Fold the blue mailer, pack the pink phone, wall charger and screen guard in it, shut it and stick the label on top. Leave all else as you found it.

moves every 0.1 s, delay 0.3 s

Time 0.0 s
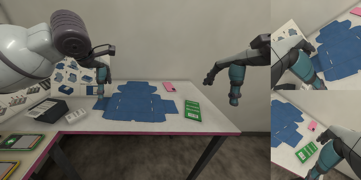C531 R581550336501600500497500600119t521486652i530630654m506630655e661561258 L463557353500600501502501400119t522514652i530370654m506370654e361542290 E499531

hold
R500498500 L500498500
R500494500e501492498 L500494500e503505502
R500489499e501485496 L500489499e506506503
R500483499e501480495 L500484499e507501502
R500480499e501477496 L500479499e506494501
R500475500e500474498 L500475500501500500500e507490502
R500472500501500500500e499475501 L500472500e508490503
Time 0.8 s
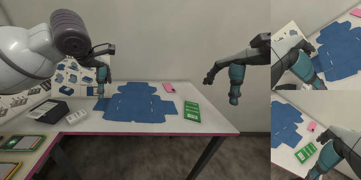C531 R581549337501600500497500600119t521486652i530630654m506630655e661561258 L463557353500600501502501400119t522514652i530370654m506370654e362546291 E499531

R500475500e499478500 L500475501e507489502
R500479500e499479499 L500479500e506487501
R500481500e500480498 L500481500e504487500
R500481500e499481499 L501481500e504487500
R500479500e499479499 L501480500e505486500
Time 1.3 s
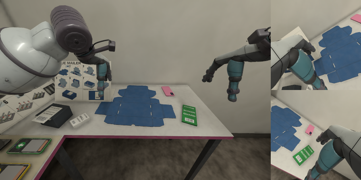C531 R581548339501600501497499600119t521486652i530630654m506630655e661559261 L463555356500600501502501400119t522514652i530370654m506370654e366552295 E499531

R500477500e499477499 L500478500e505484500
R500478500e500477498 L499478500e504484499
R500478500e500477498 L499477500e504483499
R500477500e499476498 L500477500e504483500
R500478500e500477498 L501477500e504483499
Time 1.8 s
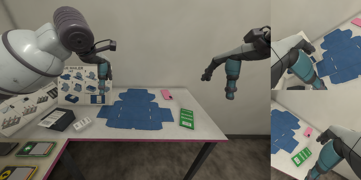C531 R581547342501600501497499600119t521486652i530630654m506630655e660560263 L463555358500600501502501400119t522514652i530370654m506370654e368556297 E499531

R500478500e500477498 L501478500e504483499
R500479500e500477497 L500478500e503482498
R500478500e500477497 L500479500e503482498
R500478500e500477497 L500479500e503483498
R500478500e500477497 L500479500e504484498
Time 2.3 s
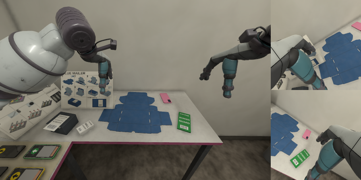C531 R581547345500600501497499600119t521486652i530630654m506630655e660560265 L463555361500600501502502400119t522514652i530370654m506370654e370559300 E499531

R500480499e500477496 L500479500e503483497
R500480500e500477495 L500479500e503483496
R500480500e500476494 L500480499e504483495
R500478500e500474494 L500479499e505483494
R500482500e500474492 L500482500e504484493
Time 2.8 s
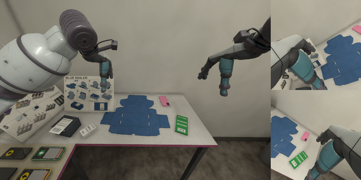C531 R581548348501600501497499600119t521486652i530630654m506630655e660560267 L463556365500600501502501400119t522514652i530370654m506370654e371562303 E499531

R500487500e501476490 L500487501e504486492
R500494501e500484492 L500494501e504495494
R500498501499500500500e500493496 L500500501499500500500e505503498
R500503501 Le505507501
hold
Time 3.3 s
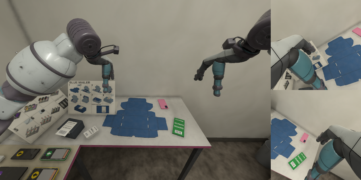C531 R581553355501600501497499600119t521486652i530630654m506630655e659561270 L463561372500600501502501400119t522514652i530370654m506370654e373568306 E499531

hold
hold
L500498499
B506502495
B519506484
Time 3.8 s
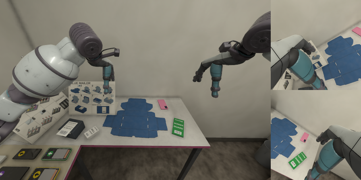C531 R581555356500600500497500600119t521486652i530630654m506630655e659560270 L463563373500600500502500400119t522514652i530370654m506370654e375570306 E499531

B532511473
B537512469
B531510475
B516505487
hold
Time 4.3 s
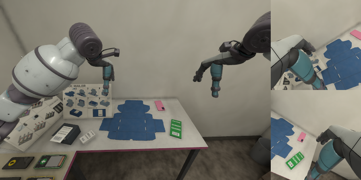C531 R581555356500600501497499600119t521486652i530630654m506630655e659561271 L463562373500600501502501400119t522514652i530370654m506370654e374570304 E499531

hold
hold
hold
hold
hold
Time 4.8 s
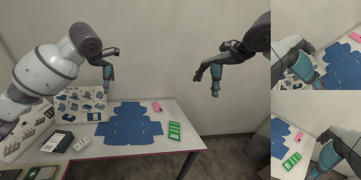C531 R581555356500600500497500600119t521486652i530630654m506630655e659561272 L463562373500600501502501400119t522514652i530370654m506370654e374570308 E499531

hold
hold
hold
hold
Lm500501500
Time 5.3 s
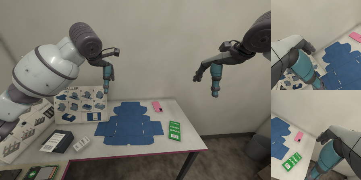C531 R581555356500600500497500600119t521486652i530630654m506630655e659560270 L463562373500600500502500400119t522514652i530370654m506370654e375570306 E499531

Li498500500m500518500
Li495500500m501556481
Li493500499m502567457
Li494500499m502552443
Lm502522457
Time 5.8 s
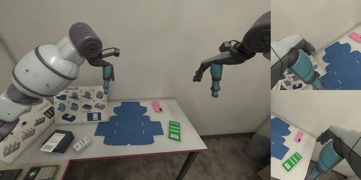C531 R581555356500600500497500600119t521486652i530630654m506630655e659560269 L463563373500600500502500400118t522514652i529370654m506381655e375570306 E499531

hold
hold
hold
hold
Ri498500500m500490500
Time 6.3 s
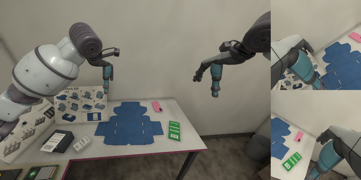C531 R581555356500600500497500600119t521486652i530630654m506630655e659560270 L463563373500600500502500400085t522514652i522371653m508445594e375570306 E499531

Ri496500500m500463493
Ri493500499m501435468
Ri494500499m502439450
Rm504464448
hold
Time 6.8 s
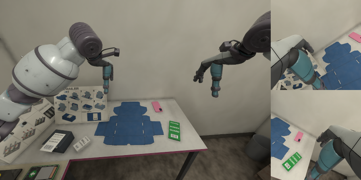C531 R581555356500600500497500600103t521486652i526629653m505591646e659560270 L463562373500600500502500400085t522514652i522371653m508445593e375570306 E499531

Ri499500500
Rm500499496
hold
R499500500
R497502500500500501500
